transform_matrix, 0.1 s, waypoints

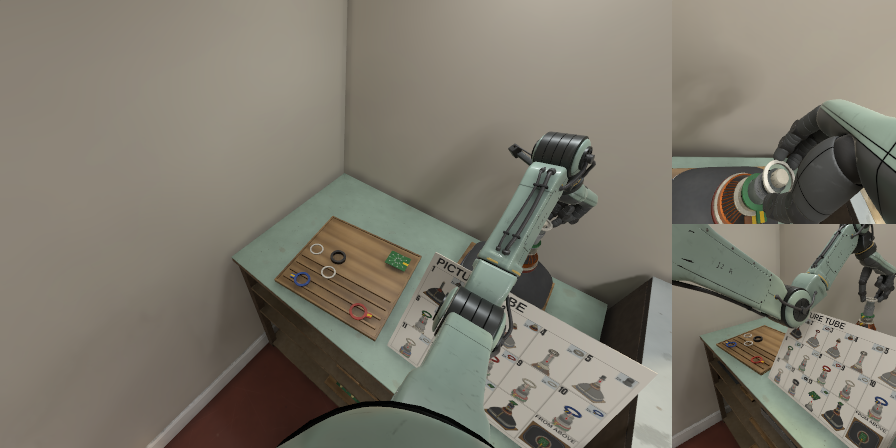R 788 -207 290, 1 1 -100, 66 -75 0, 40, tips 19 25 149, 31 84 150, 8 85 149, -14 51 67. Base. Camera 103 35 819, 62 30 -72, 43 -90 0
matrix: 0.749 0.662 0.014 0.788 0.662 -0.749 0.009 -0.207 0.016 0.002 -1.000 0.290; gripper: 0.040; thumb: 0.019 0.025 0.149; index: 0.031 0.084 0.150; middle: 0.008 0.085 0.149; ring: -0.014 0.051 0.067
base: 0.000 0.000 0.000

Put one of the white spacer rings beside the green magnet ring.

matrix: 0.761 0.649 0.013 0.787 0.649 -0.761 0.008 -0.207 0.015 0.002 -1.000 0.272; gripper: 0.026; thumb: 0.020 0.034 0.147; index: 0.030 0.077 0.149; middle: 0.008 0.082 0.148; ring: -0.014 0.051 0.068
